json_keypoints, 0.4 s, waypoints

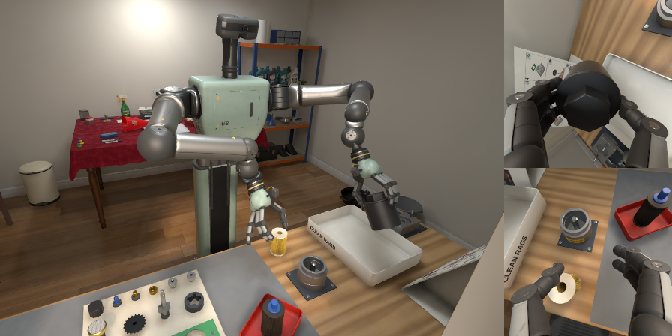R 521 -29 140, 62 18 -76, 28 -96 0, 75, tips 0 -47 145, 23 46 146, 0 46 146, -23 102 129. L 658 267 252, 63 4 -78, -74 -28 -61, 84, tips 0 51 144, 23 -46 146, 0 -51 146, -23 -43 146. Base. Camera 1136 -472 710, -80 44 -42, 46 88 5
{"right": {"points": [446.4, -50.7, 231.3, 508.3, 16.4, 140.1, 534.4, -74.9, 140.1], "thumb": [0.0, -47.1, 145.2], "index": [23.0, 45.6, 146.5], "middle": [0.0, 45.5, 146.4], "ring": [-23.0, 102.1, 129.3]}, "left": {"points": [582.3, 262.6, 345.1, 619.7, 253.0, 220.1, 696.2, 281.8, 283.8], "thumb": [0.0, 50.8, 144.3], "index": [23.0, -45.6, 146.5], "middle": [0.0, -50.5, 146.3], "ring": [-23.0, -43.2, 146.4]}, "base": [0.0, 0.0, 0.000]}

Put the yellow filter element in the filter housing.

{"right": {"points": [388.6, -13.5, 229.4, 445.6, 56.5, 137.3, 477.0, -33.3, 137.5], "thumb": [0.0, -47.0, 145.3], "index": [23.0, 46.1, 146.4], "middle": [0.0, 45.8, 146.4], "ring": [-23.0, 102.4, 129.0]}, "left": {"points": [582.1, 263.5, 345.1, 624.9, 255.9, 224.8, 690.5, 280.6, 279.4], "thumb": [0.0, 7.7, 134.8], "index": [23.0, -21.5, 143.5], "middle": [0.0, -26.4, 144.4], "ring": [-23.0, -20.1, 143.2]}, "base": [0.0, -0.1, 0.000]}
